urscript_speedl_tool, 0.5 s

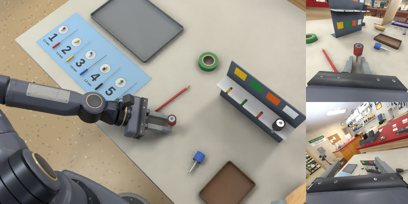R 200 454 31, 10 7 99, 90 42 -12, 110. L 5 845 314, 92 38 -9, -9 0 -100, 24. Camera 1623, -4 91 42, 100 4 0

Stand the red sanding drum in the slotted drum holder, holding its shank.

speedl(in_tool([0.000, 0.000, 0.000, 0.00, 0.00, 0.00]), a=5) # right
rq_move(0) # right
speedl(in_tool([0.000, 0.000, 0.011, 0.00, 0.00, 0.00]), a=5) # left
rq_move(200) # left
